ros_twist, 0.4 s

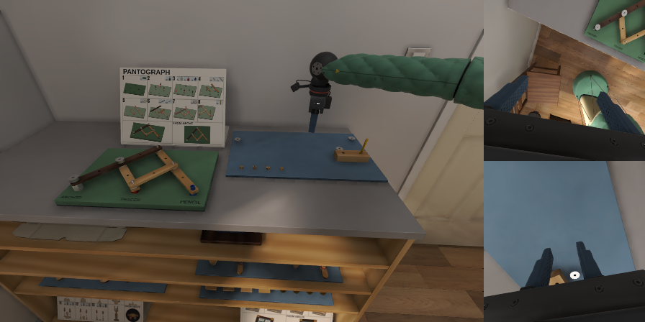R 877 -353 98, -1 1 -100, 92 -39 -1, 38. L 548 542 485, 0 0 -100, 0 -100 0, 110. Base. Head -6 34. Camera 148 -8 466, 82 -9 -57, -11 -99 0

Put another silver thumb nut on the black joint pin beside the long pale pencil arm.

right_twist: {linear: {x: 0.034, y: -0.242, z: -0.001}, angular: {x: -0.01, y: 0.00, z: 0.72}}
right_gripper: {position: 0.038}
left_twist: {linear: {x: 0.000, y: 0.000, z: 0.000}, angular: {x: 0.00, y: 0.00, z: 0.00}}
left_gripper: {position: 0.110}
cmd_vel: {linear: {x: 0.000, y: 0.000}, angular: {z: 0.000}}
head: {pan: 0.00, tilt: 0.00}
